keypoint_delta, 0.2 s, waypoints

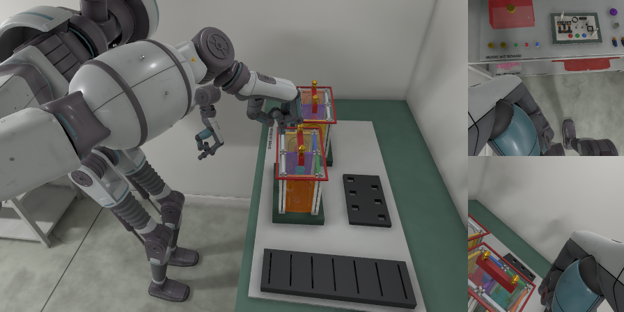R 75 446 603, 15 99 1, 99 -15 8, 0, tips 30 55 100, 26 60 154, 9 54 93. L -203 858 1009, -63 66 -41, -71 -71 -4, 0, tips 30 -55 100, 26 -60 154, 8 -54 93. Base. Camera 1635, -5 65 76, 100 7 0

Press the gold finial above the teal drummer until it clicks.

R478494484498499500498500500t500500500i500499500m500500500 L500500500501500500501500500t500500500i500501500m500500500 B500500500
